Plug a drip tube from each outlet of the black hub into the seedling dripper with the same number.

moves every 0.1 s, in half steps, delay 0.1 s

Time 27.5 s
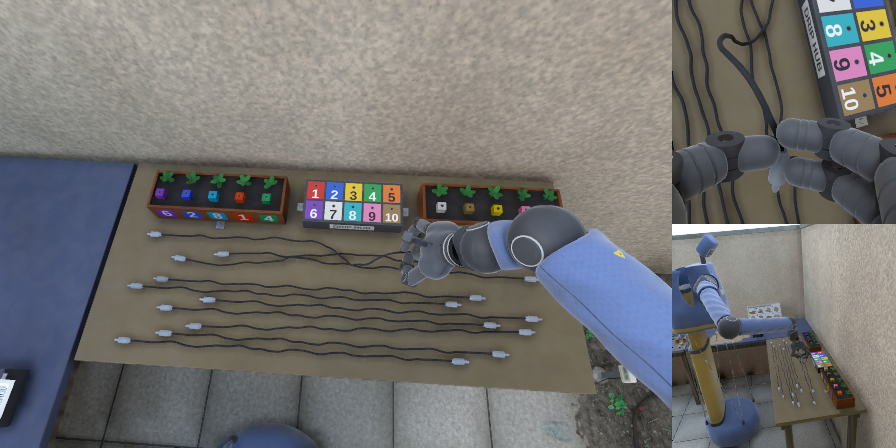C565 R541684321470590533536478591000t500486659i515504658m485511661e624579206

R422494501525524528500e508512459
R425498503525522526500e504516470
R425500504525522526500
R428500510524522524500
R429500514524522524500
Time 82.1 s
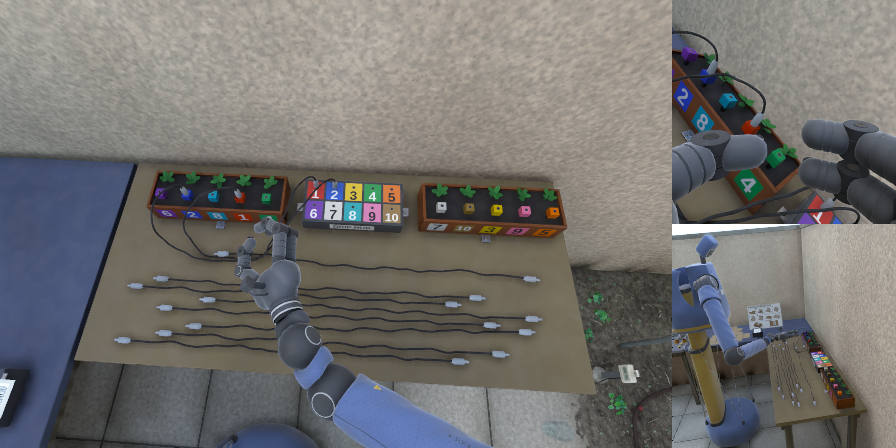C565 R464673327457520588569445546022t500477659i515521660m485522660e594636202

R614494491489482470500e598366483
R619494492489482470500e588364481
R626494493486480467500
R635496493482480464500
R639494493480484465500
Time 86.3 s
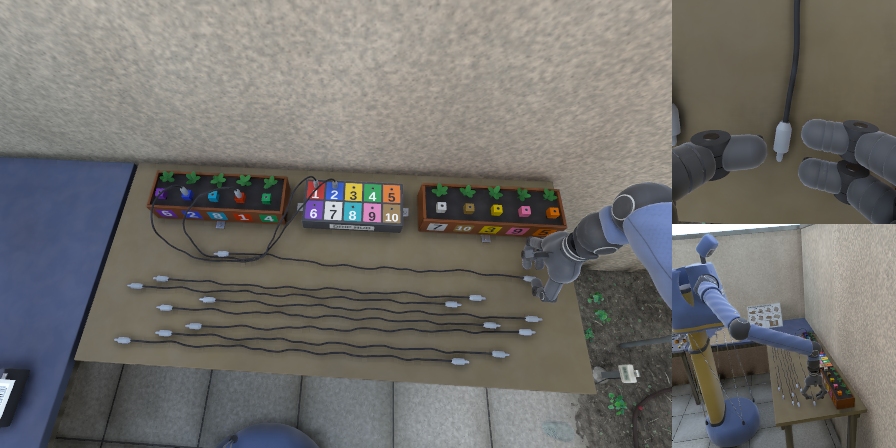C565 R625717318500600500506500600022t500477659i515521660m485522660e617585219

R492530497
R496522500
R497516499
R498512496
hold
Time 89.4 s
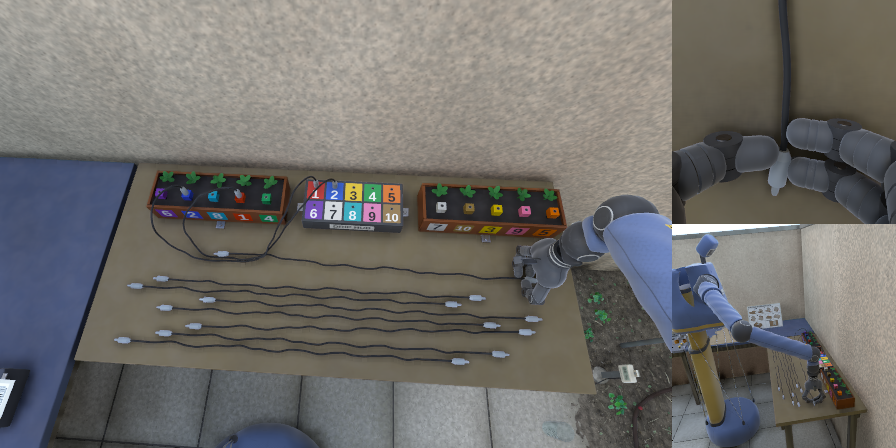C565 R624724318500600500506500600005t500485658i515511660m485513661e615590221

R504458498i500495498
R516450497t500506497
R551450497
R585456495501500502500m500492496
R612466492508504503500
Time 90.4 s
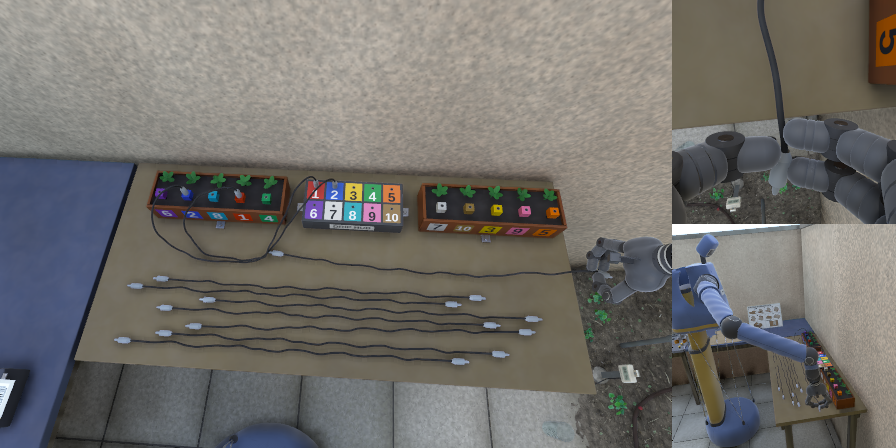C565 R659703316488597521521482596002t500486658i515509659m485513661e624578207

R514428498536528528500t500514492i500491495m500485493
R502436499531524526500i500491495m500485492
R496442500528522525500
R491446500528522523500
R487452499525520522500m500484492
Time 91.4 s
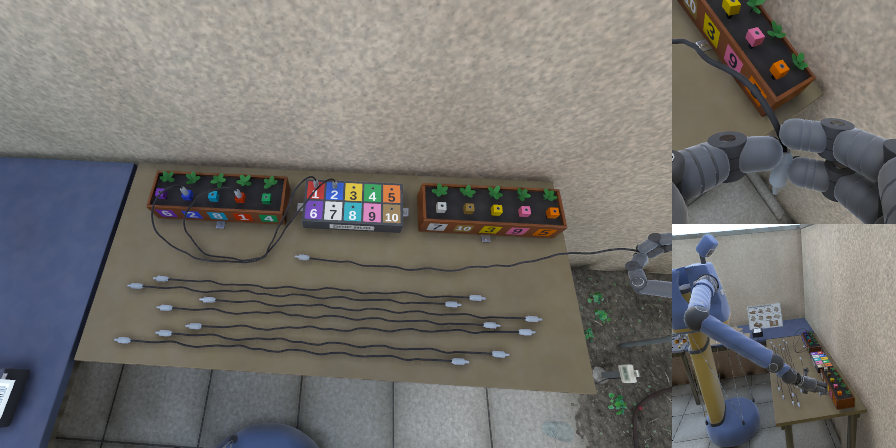C565 R661673318473565571568461562000t500487658i515506658m485513661e634557172

R458472503521520519500
R447478504521520519500
R436484504525522522500
R422490506526526525500
R404498510529528527500
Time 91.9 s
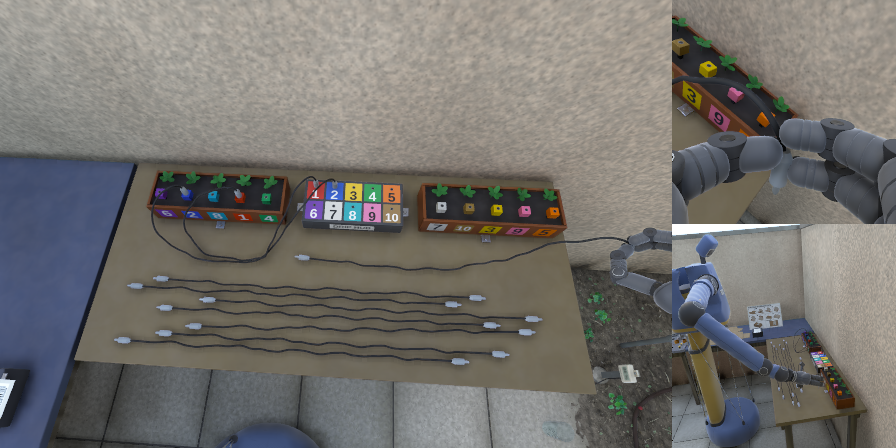C565 R649666320478546586584465540000t500487658i515506658m485513661e635551169

R385504516534532527500
R374514527534532527500
R371518544530528524500
R386520570525522517500e471636533
R410520594518516512500
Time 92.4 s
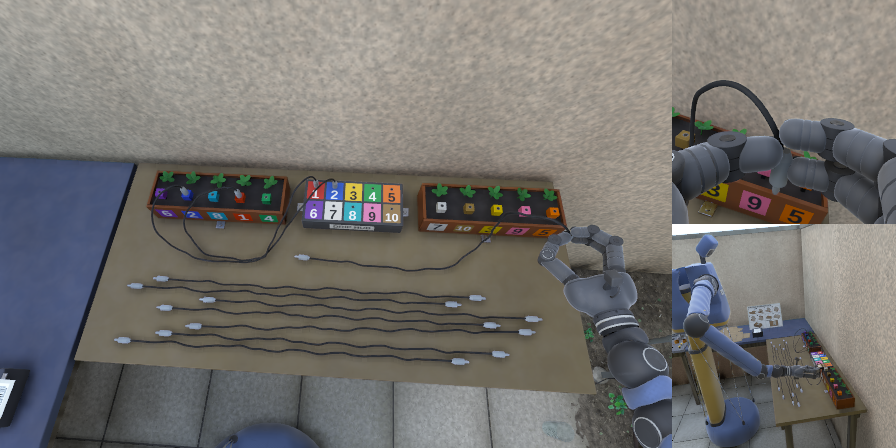C565 R620667328496518598598481507000t500487658i515506658m485513661e632571171

R438524608512512508500
R461534605509508505500
R479544577
R490552542e466560537
R494552516
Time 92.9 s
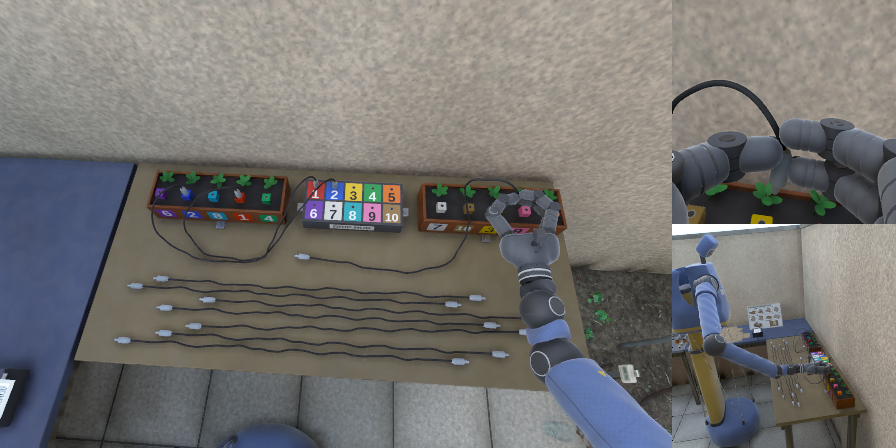C565 R606676354505507600599488496000t500487658i515506658m485513661e621603184

R495542504
R497526499
hold
hold
hold
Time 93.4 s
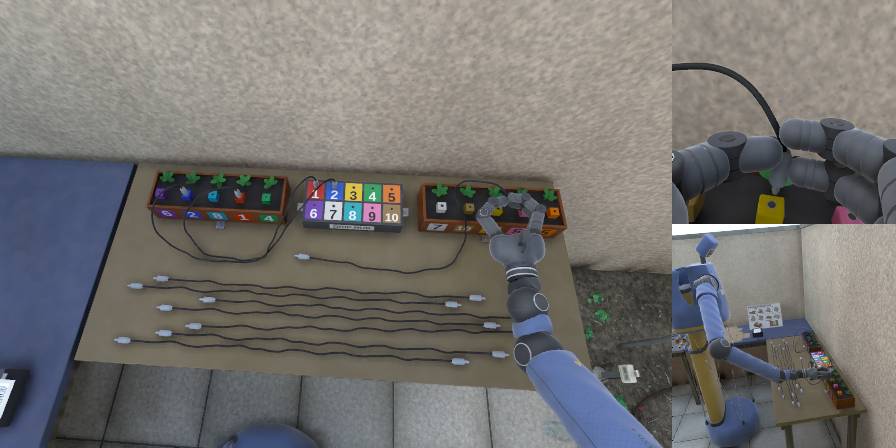C565 R605686356505507600599487496000t500487658i515506658m485513661e616610187

R497508499497500499500
R497518499495500498500
R496516500
R497508503
R500504504
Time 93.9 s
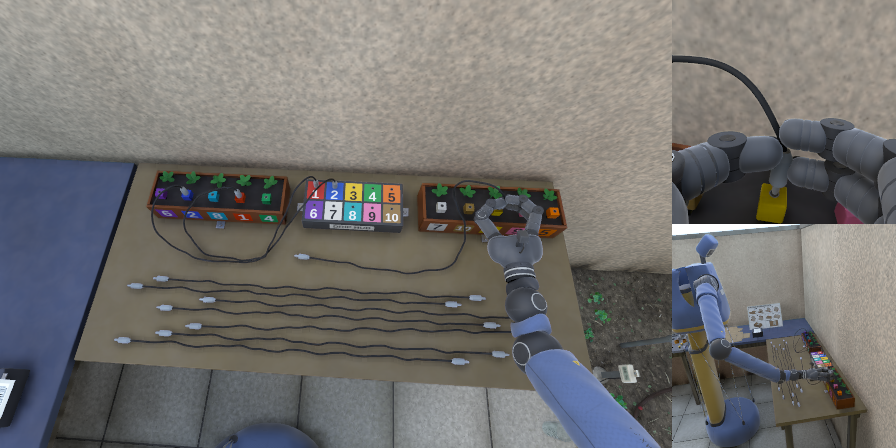C565 R605689357505509599599486496000t500487658i515506658m485513661e616611188

R499502503
R498502501
R497504499
R498506496
R498508496
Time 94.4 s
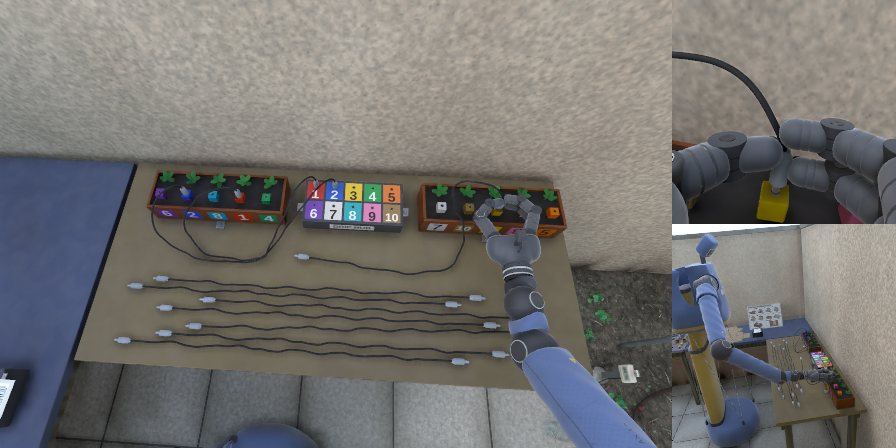C565 R605690358505509599599486496000t500487658i515506658m485513661e614613189

hold
hold
R498514495
R498522495
R496526495
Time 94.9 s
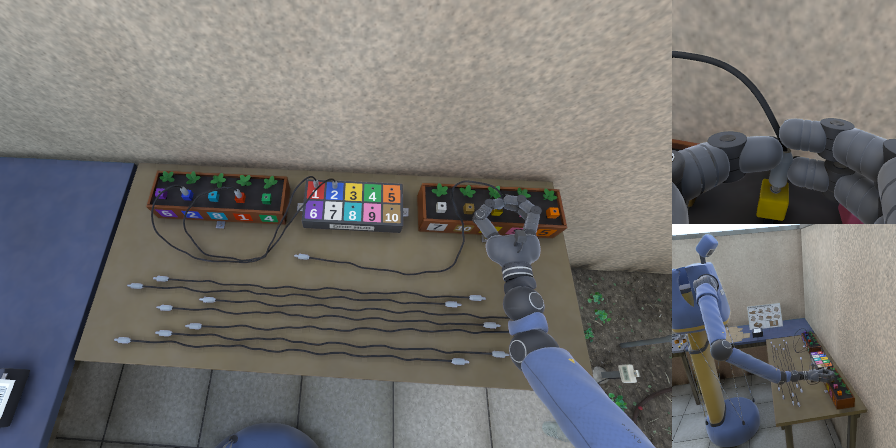C565 R605691358505509599599486496000t500487658i515506658m485513661e614614189

R496530495
R496530495
hold
hold
hold
hold
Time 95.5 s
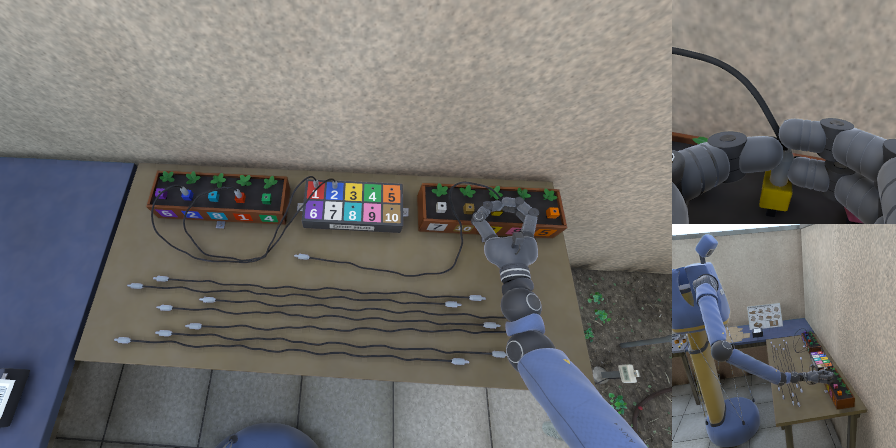C565 R605693358505509599599486496000t500487658i515506658m485513661e613616189

R498514496t500512493i500493496m500486493
R498508496t500504497i500501499m500494496
R498504496t500494500i500511501m500504498
R498502496t500490501i500515502m500508499
R497498497t500489502i500515502m500509500
R497490499t500493501i500508501m500506501
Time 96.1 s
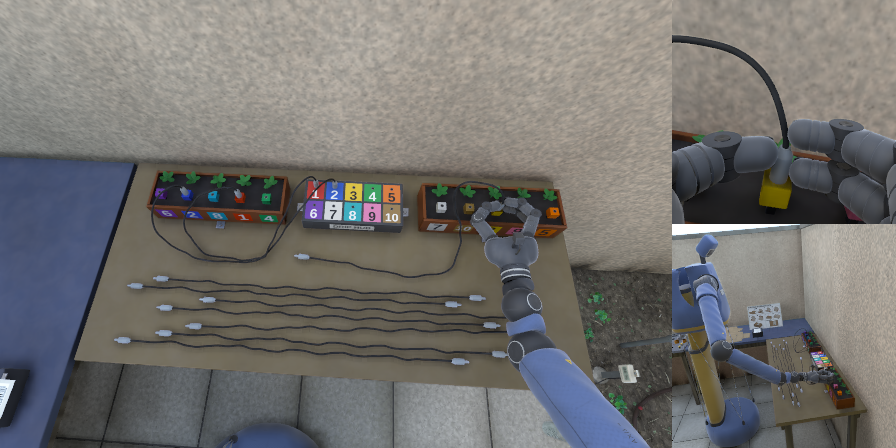C565 R605694357505510599599486496011t500482658i515515659m485516659e613615189

R497488497t500498500i500502500m500502500e502494505
R497490493
R497490479t500501500
R496484460
R495472439
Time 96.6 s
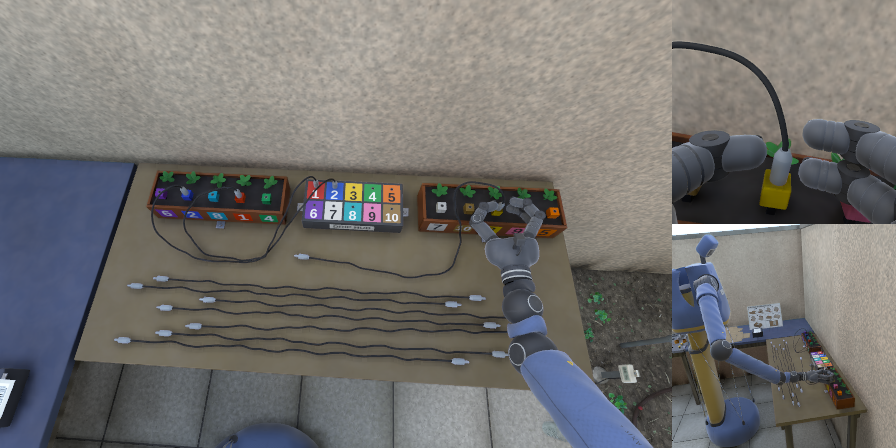C565 R605692356505509599599487496023t500476659i515522660m485522660e615613188

R496460421499498498500
R496450412497486488500e549408457
R495442408494472476500
R478440416494458467500
R454444426495448463500
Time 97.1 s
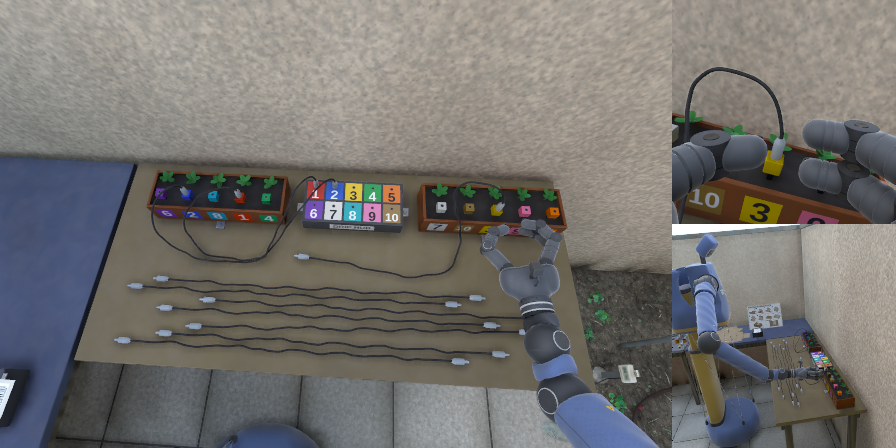C565 R604681335497512599597478506022t500477659i515522660m485522660e626592176

R427460449498442460500
R405476474502438455500
R399490488509436455500
R404494494512436458500
R410496498515438460500
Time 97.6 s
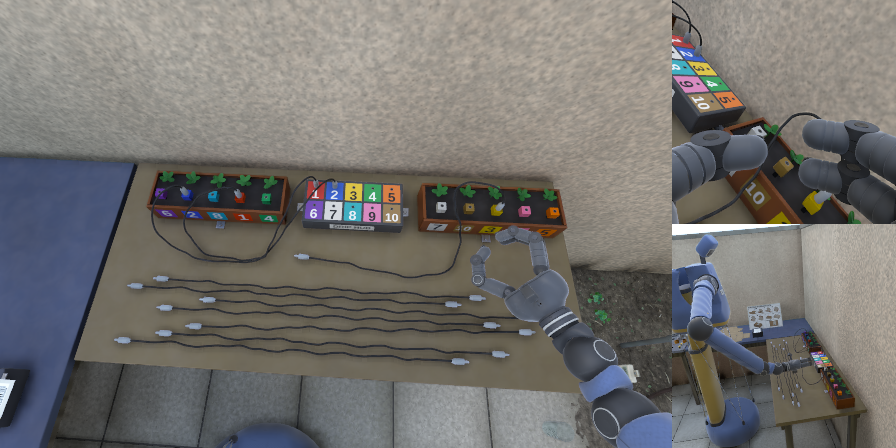C565 R582673322455522587566443549022t500477659i515522660m485522660e632572173

R415496500518440461500
R420498502519442463500
R426496502520446465500
R431496502519450468500
R434498503519450470500e489510555
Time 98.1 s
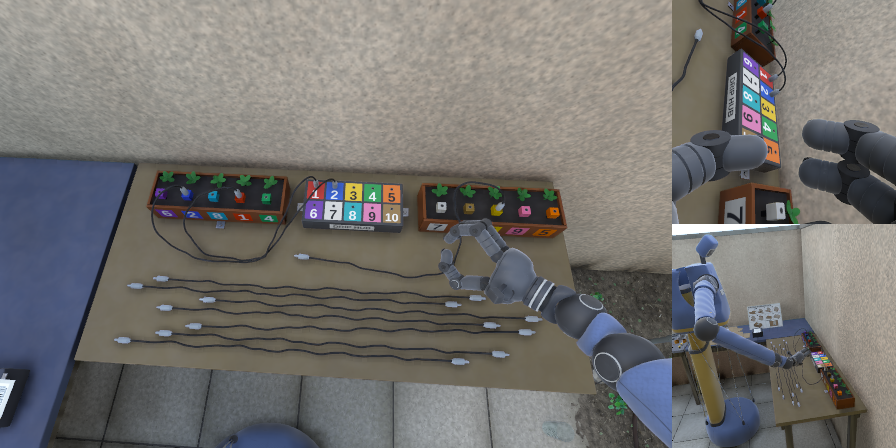C565 R560673322426531559512419557022t500477659i515522660m485522660e631574181

R434498505522450471500e487508560
R434498505524450470500
R430498505526450469500
R428496505527448466500
R424498505529446466500
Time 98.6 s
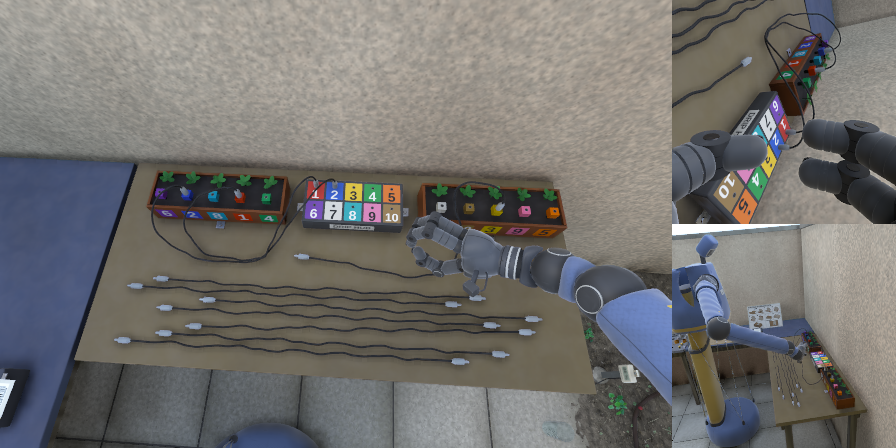C565 R542674322416543532467411533022t500477659i515522660m485522660e627577195

R421498504530444465500
R419500505530442465500
R417500506532442464500
R415500507531440462500e456484604
R415502505531440462500e452478609
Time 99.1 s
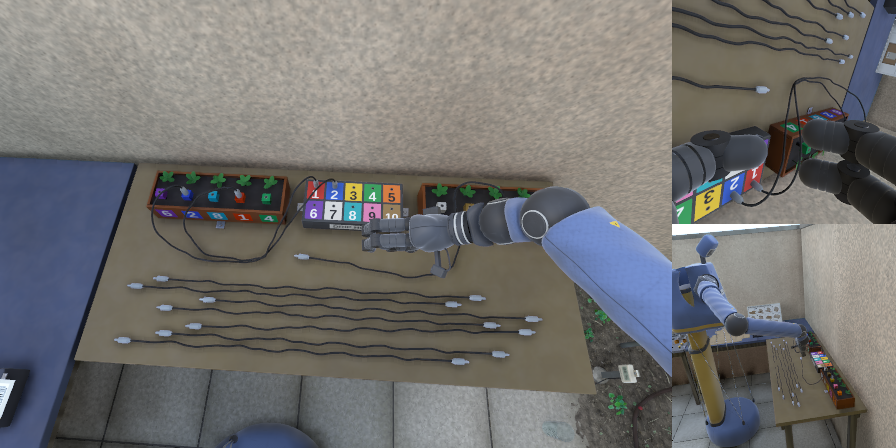C565 R521675322424564507436425482022t500477659i515522660m485522660e620577218

R413504506531440462500
R411508506530440463500
R409512507529440461500
R407520508526442460500
R408532510524442461500
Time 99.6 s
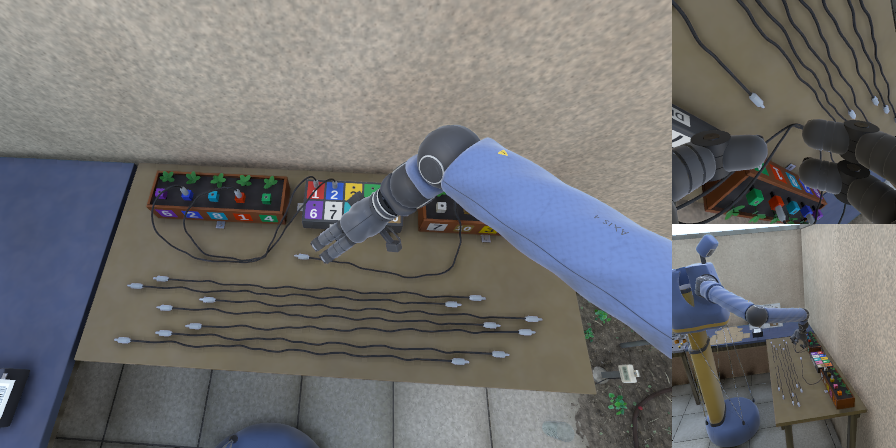C565 R499679324451587494442462428022t500477659i515522660m485522660e605573246

R412546513524442459500
R427564519522444460500e376502611
R445584524517446460500e370508601
R465590524513456466500e385518577
R477578523509472476500
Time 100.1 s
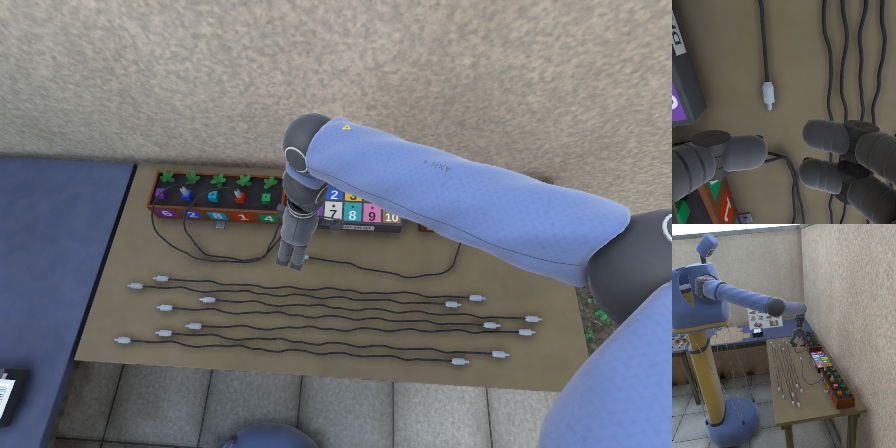C565 R480695328488599496481494402022t500477659i515522660m485522660e574573276

R489552514507486486500
R495520504
R497502499
R497498499500500500500
hold
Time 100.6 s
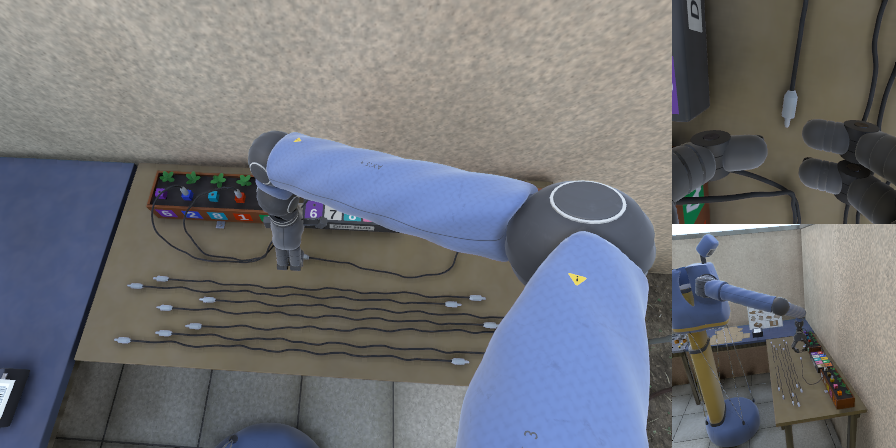C565 R477707332500600500495500400022t500477659i515522660m485522660e562577283

hold
R508510494
R522530490
R531546491502498499500
R529554492
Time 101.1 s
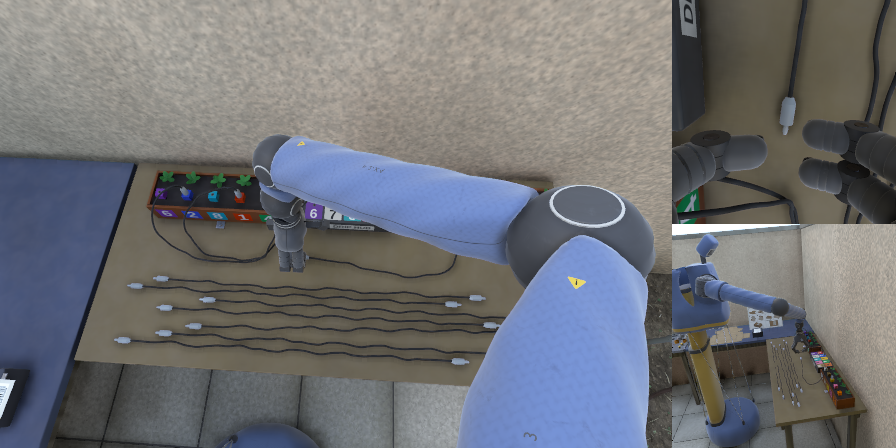C565 R480711331500600499495499400022t500477659i515522660m485522660e563579282

R521552493500498500500
R511542495
R501528497
R498522496
R499512498
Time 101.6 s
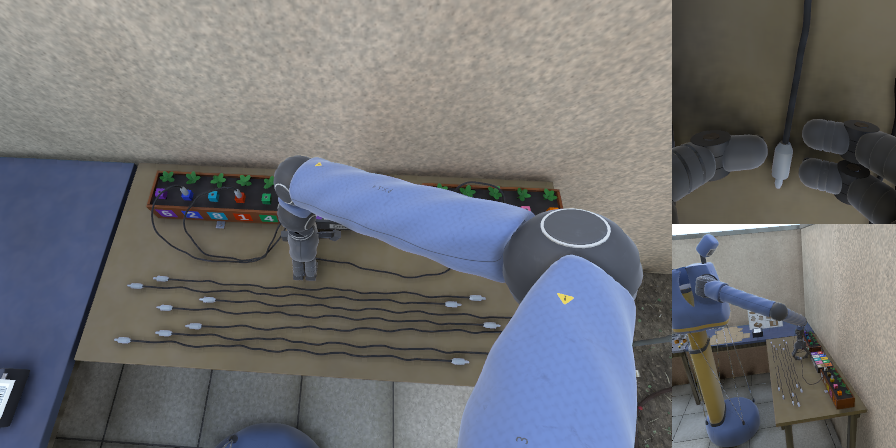C565 R485723331500600499496499400022t500477659i515522660m485522660e563585279

hold
hold
Ri500499500m500499500
Rt500504500i500495500m500495500
hold
Rt500504500i500495500m500495500
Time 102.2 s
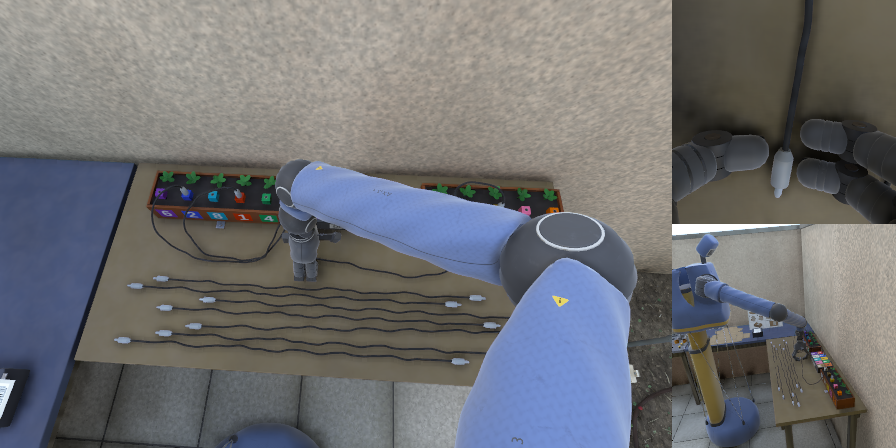C565 R485725331500600500496500400018t500479658i515519660m485519660e563586279

Rt500503500i500495500m500495500
Rt500503500
Rt500503500
Rt500502499i500497499m500497499
Rt500508495i500493496m500493496
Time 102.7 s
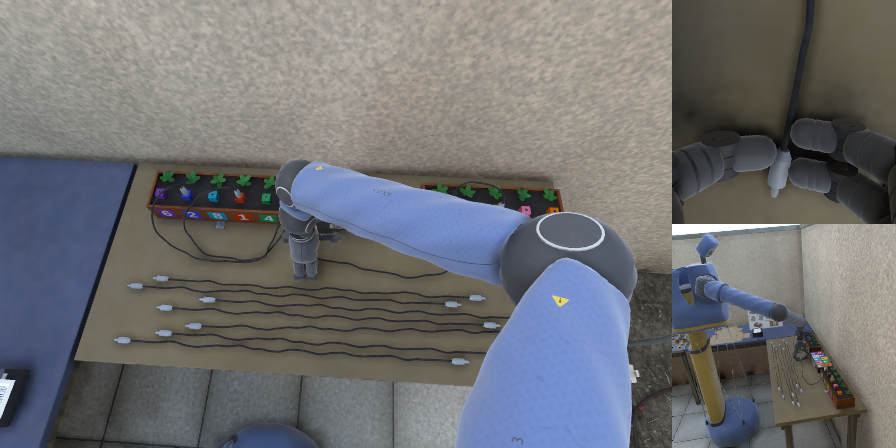C565 R485725331500600500496500400008t500483659i515514660m485514660e563586279

Rt500512493i500489495m500489495
Rt500509495i500492496m500491496
Rt500505498i500497499m500493498
Rt500501500i500500501m500496499
Rt500500501i500501501m500497499
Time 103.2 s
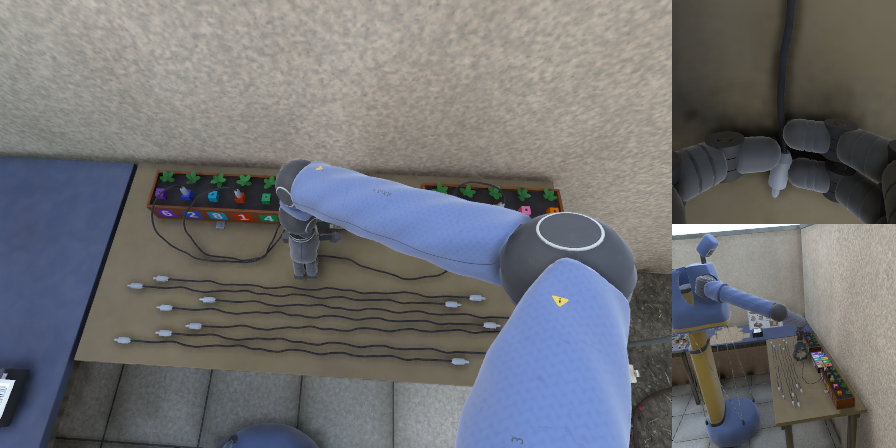C565 R485725331500600500496500400003t500486657i515509659m485513660e563586279

Rm500497499
hold
hold
R497488497t500502499m500496499
R497476497t500504498i500497498m500495498
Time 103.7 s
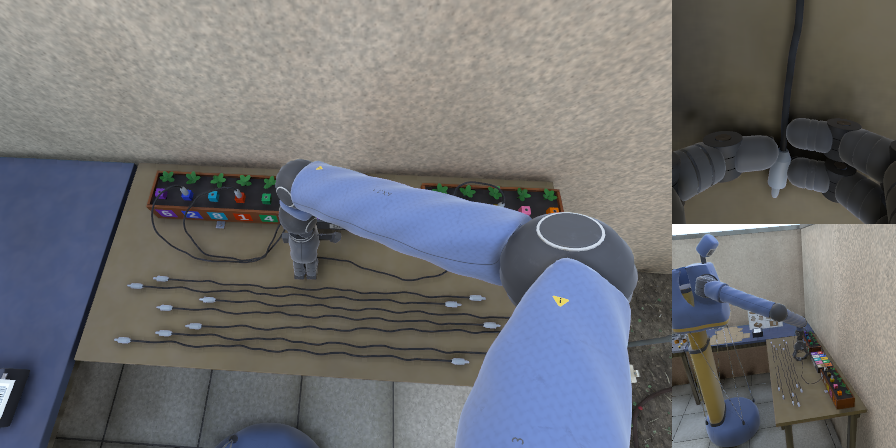C565 R485725330500600500496500400005t500484658i515511660m485513660e563586279

R497464499t500507497i500495498m500493497e508476503
R499452498500502500500
R502434495500506504500i500495498m500493497
R505420491500514511500t500506497
R511420484500534524500t500507496i500495497m500492496
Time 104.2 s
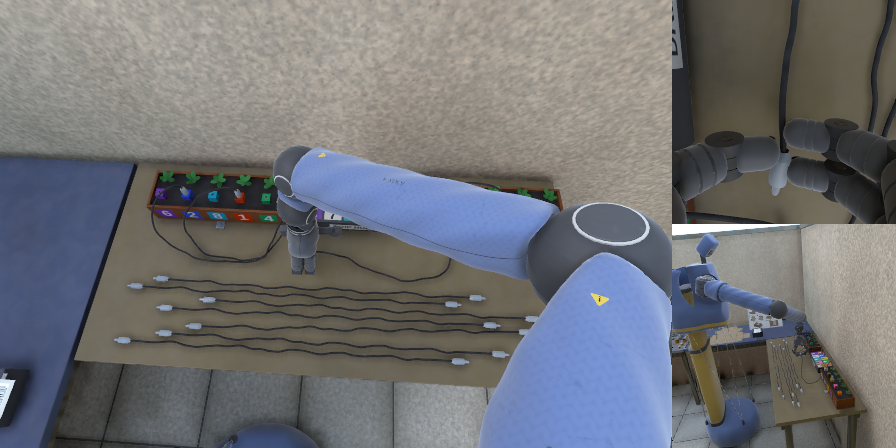C565 R485711330498600500493500400003t500486658i515509659m485513661e568580278

R513426481496552537500t500509495i500494496m500490495
R517436479493560543500t500510494i500493496m500489495e611500405
R517444479489560544500t500511494i500492496m500488494e602504400
R519450483487558545500t500513492i500492495m500487493e594510395
R521458484485558546500t500514492i500491495m500485493e584514393
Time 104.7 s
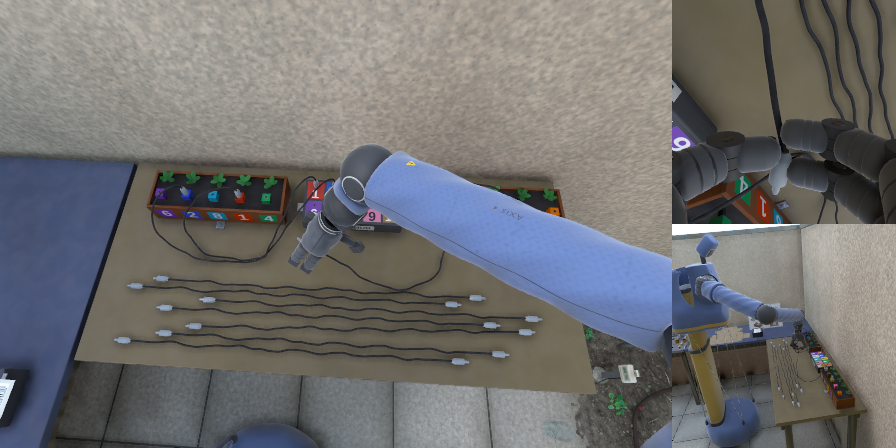C565 R488693325465594504448485416001t500486658i515507659m485513661e594577258

R528464485483558545500
R535470489478558545500
R537478495476558545500t500514491i500491495m500485492
R539484500476556545500
R541490504474554546500
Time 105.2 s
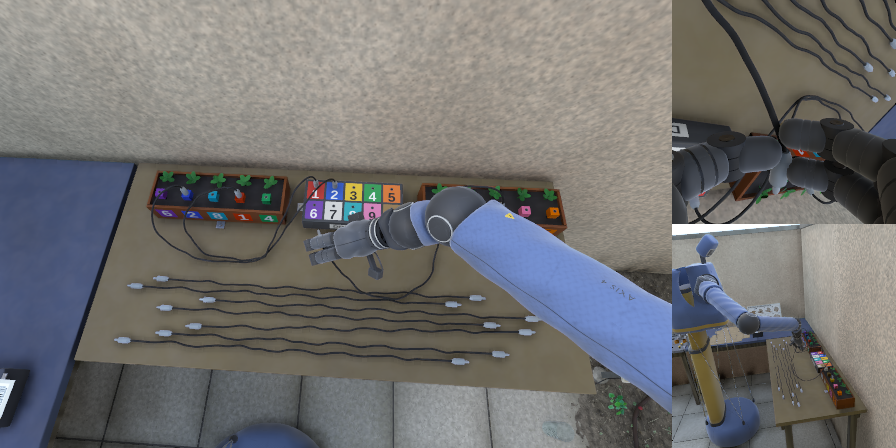C565 R496684323436575515427446458000t500487658i515506659m485513661e613581231

R540496506474554546500
R536500513473554547500
R533502520473552547500e513526446
R527504527473550547500
R521504528471550548500
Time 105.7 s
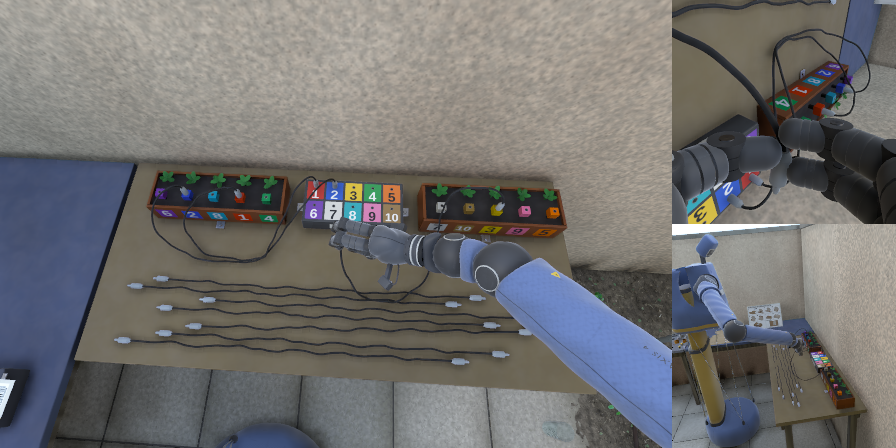C565 R506682328421550534450414510000t500487658i515506659m485513661e620586212

R517504530470550550500
R512504532472550550500
R511506535472548550500
R510506537472548551500
R505506537473548553500
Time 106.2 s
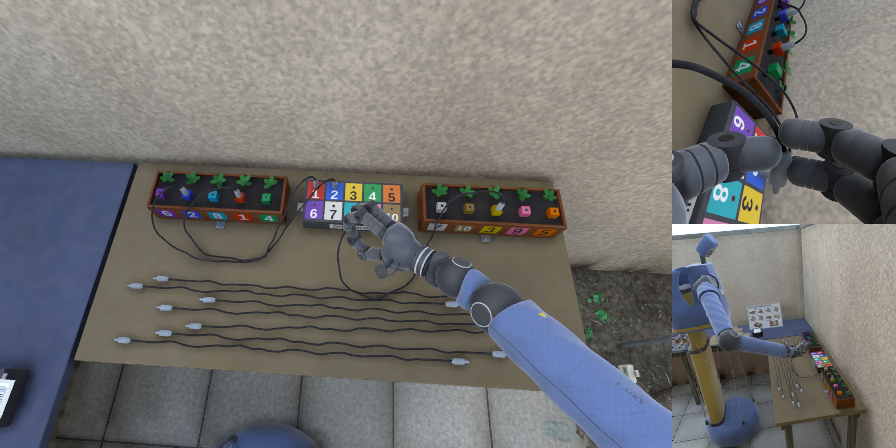C565 R511683338423527558504412547000t500487658i515506659m485513661e618599202

R504506538476548554500e468574477
R503508542477548556500e461578480
R502508545478548555500
R501508548481548556500
R499508553484548557500
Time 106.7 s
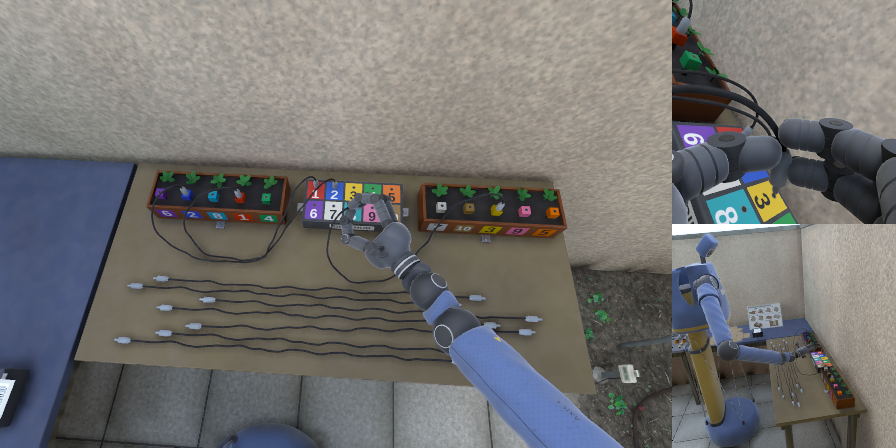C565 R513683351444509582565443550000t500487658i515505659m485513661e609618197

R500510559486548557500
R501514567488546553500e409600507
R502524578493536543500e410586529
R502534580495526528500e416568541
R502544560
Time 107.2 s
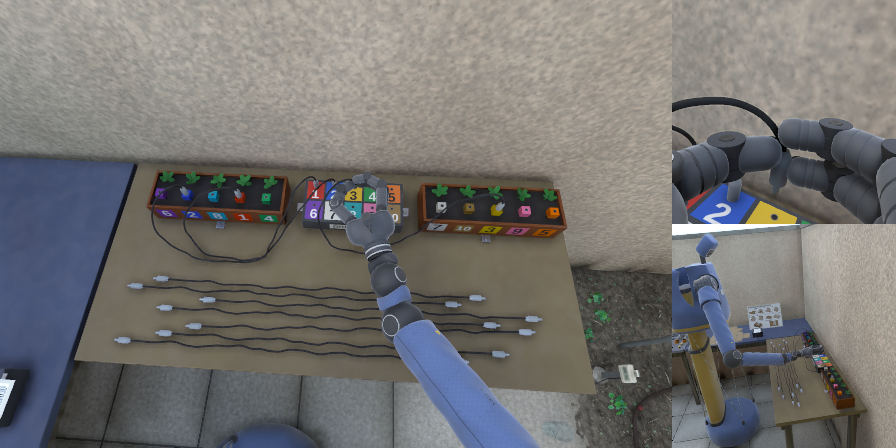C565 R515687371475500597596486525000t500487658i515505659m485513661e589643198

R498550531499506503500
R499548512
R499538503
R497520499
hold
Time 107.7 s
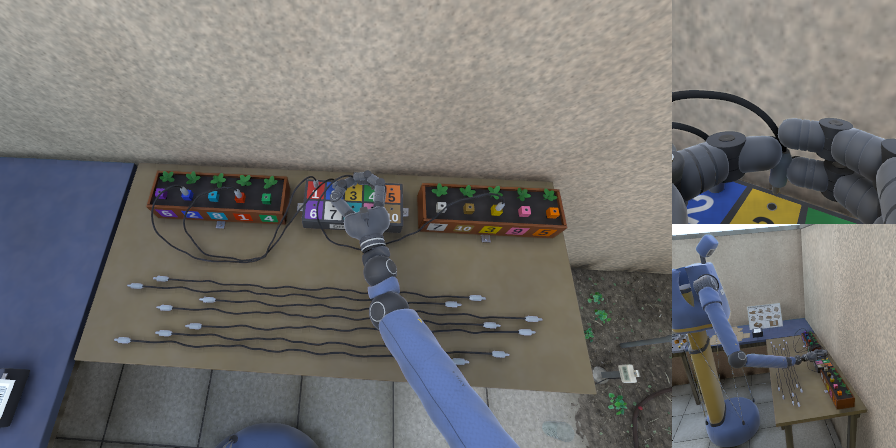C565 R515698378479500598597489521000t500487658i515505659m485513661e577651204

hold
hold
hold
R498502501495500498500
R498504501489502496500
R498504501488502497500
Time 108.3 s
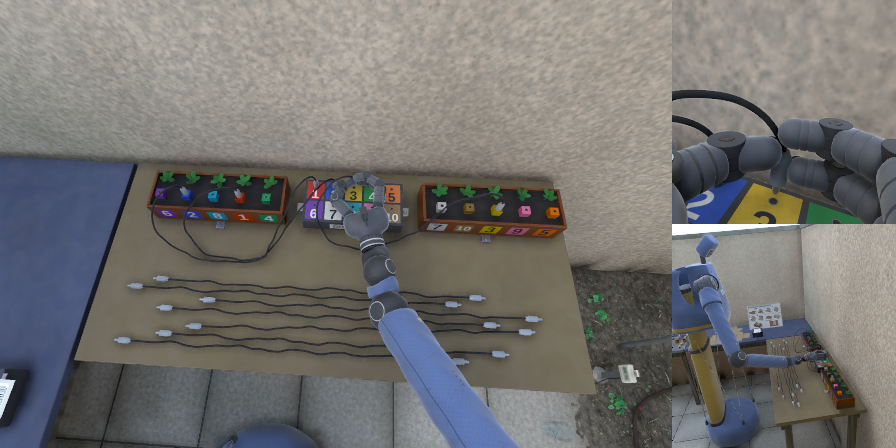C565 R515699378479503598597489521000t500487658i515505659m485513661e576651204

R497506499488500497500
R496506502492500497500e509488511
R495506504
R495504504
R497502503
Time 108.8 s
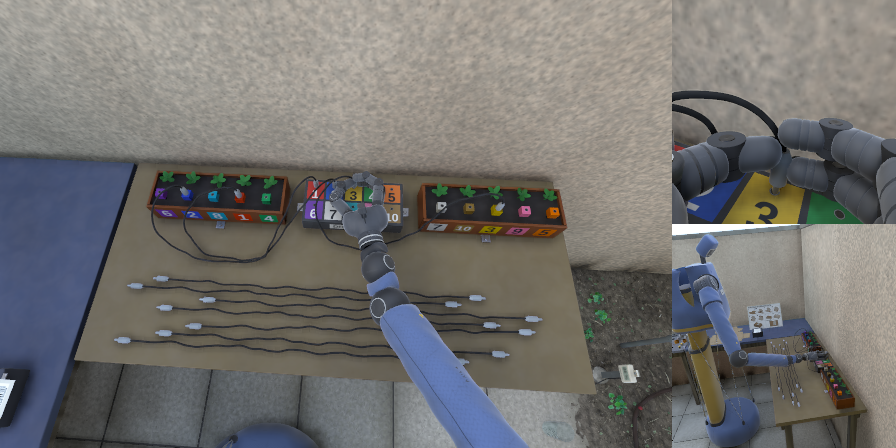C565 R515702379480510597597488521000t500487658i515505659m485513661e578649206

R498502501
R497504499
R499506498t500512493i500494496m500487493
R499508498
Rt500513492i500493495m500485493
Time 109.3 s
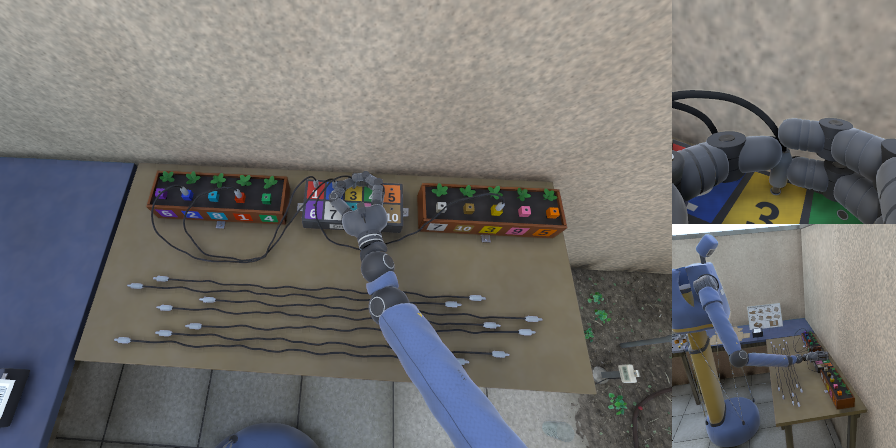C565 R515703380480510597597488521000t500487658i515505659m485513661e577650206

Rt500515491i500491494m500484492
hold
R498506496
R498508496
R500514496
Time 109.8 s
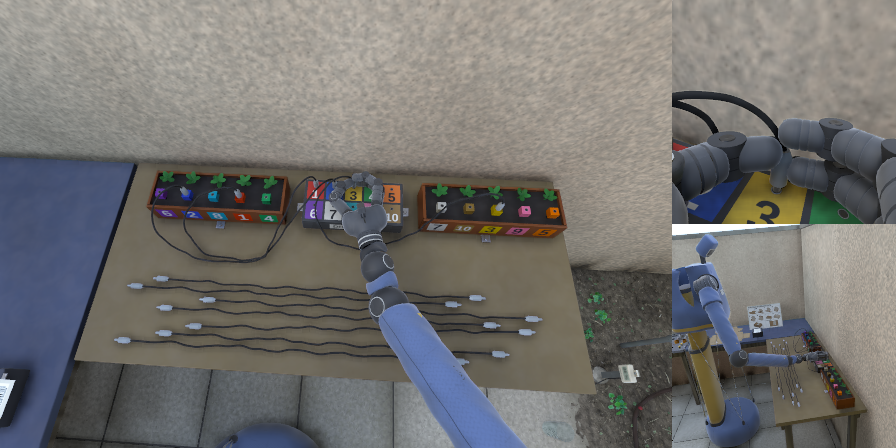C565 R515703380480510597597488521000t500487658i515505659m485513661e577650206

R499522494
R498524496
R500530496
R499530494
hold
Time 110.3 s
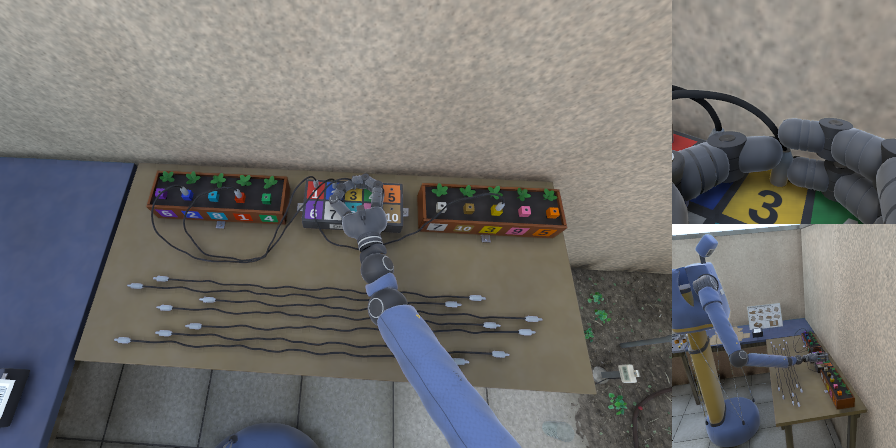C565 R515705379480509598597488521000t500487658i515505659m485513661e576651206

hold
R499514498i500492495m500484492
R499510498t500509494i500497497m500490494
R499506498t500498499i500508500m500500498
R499502498t500491500i500515501m500508499
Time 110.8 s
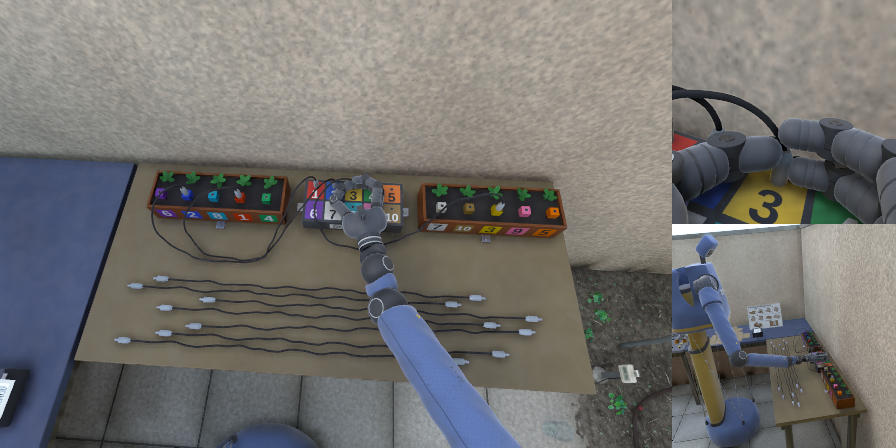C565 R515705379480510597597488521001t500487658i515506659m485513661e576651206

R498498496t500490501i500515502m500509499
R498494496t500491502i500511502m500508500
R497490497t500496501i500504501m500503501
R498492495t500499500i500501500
R502490479t500501500
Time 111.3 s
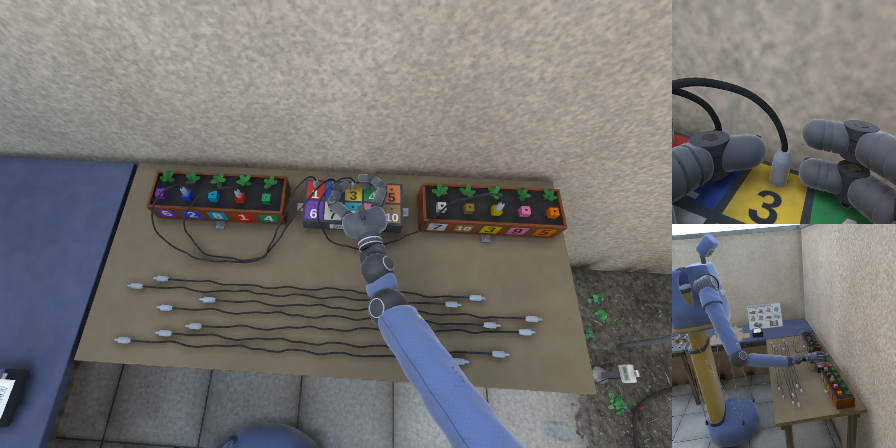C565 R515705379480510597597488521024t500476659i515522660m485522660e576651205

R507486462m500499500e529486476
R512476442t500501500e542478462
R513464426499498498500e554470448
R518452411492494492500e579446441
R521444403487490486500
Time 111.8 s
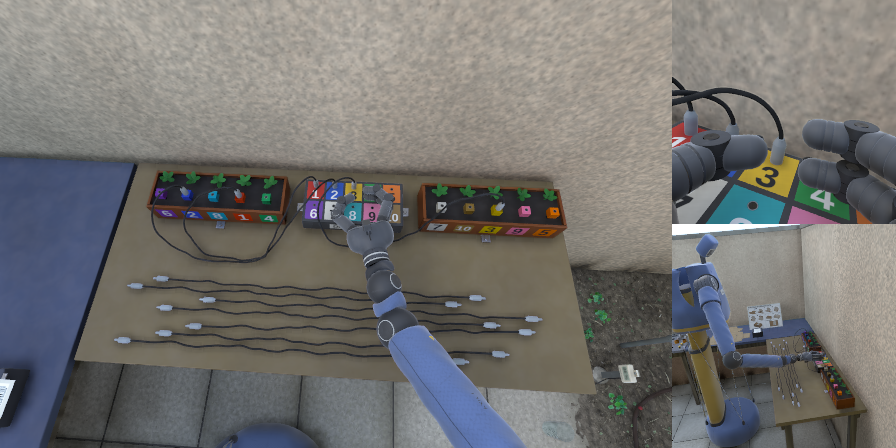C565 R518699364479512597597487522022t500477659i515522660m485521661e586646197

R519440404483486481500
R517438409480484478500
R518434416476482476500
R517434420475480474500
R528438424475480474500
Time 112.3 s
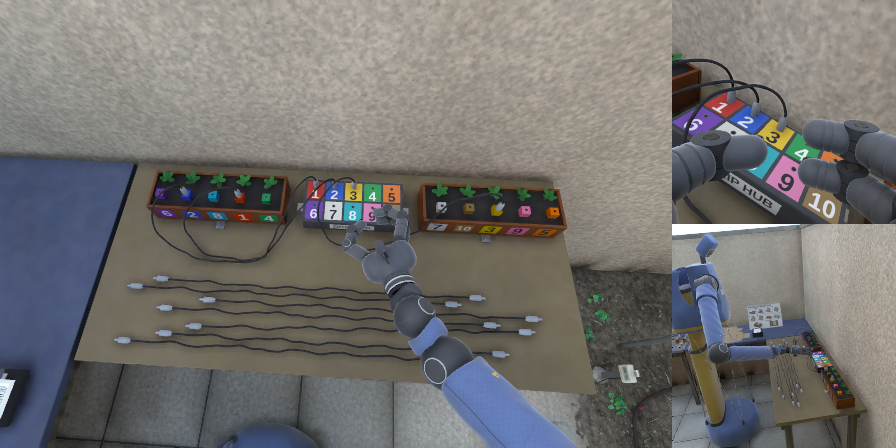C565 R523683340472534590589474538022t500477659i515522660m485521661e612619184

R540446432474478475500
R554458444473478473500
R565474454475478474500
R571482462475478474500
R573488468474478475500
